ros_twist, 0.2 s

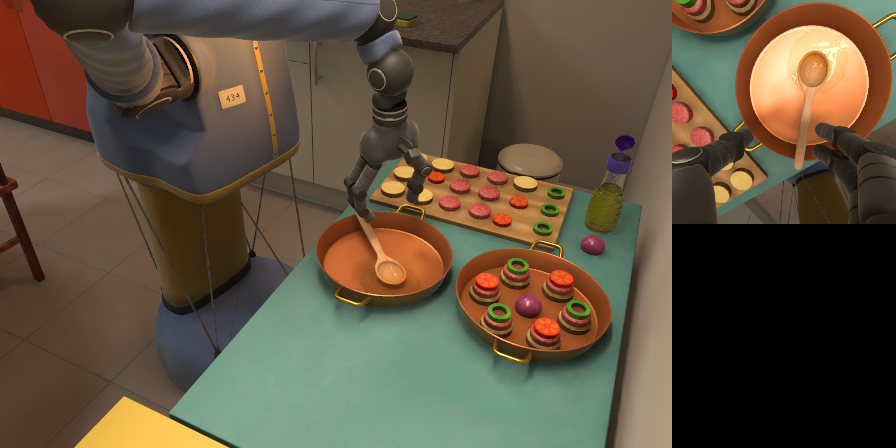R 631 -105 107, 0 7 -100, -47 -88 -6, 79, tips 0 -51 177, 15 50 178, -15 50 178. Base. Camera 1136 -895 729, -51 63 -59, 78 62 0

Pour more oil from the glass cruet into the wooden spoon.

twist: {linear: {x: 0.141, y: 0.211, z: 0.031}, angular: {x: -0.15, y: -0.60, z: 0.33}}
gripper: {position: 0.080}
thumb: {thumb_x: 0.000, thumb_y: 0.000, thumb_z: 0.000}
index: {index_x: 0.000, index_y: 0.000, index_z: 0.000}
middle: {middle_x: 0.000, middle_y: 0.000, middle_z: 0.000}
cmd_vel: {linear: {x: 0.000, y: 0.000}, angular: {z: 0.00}}
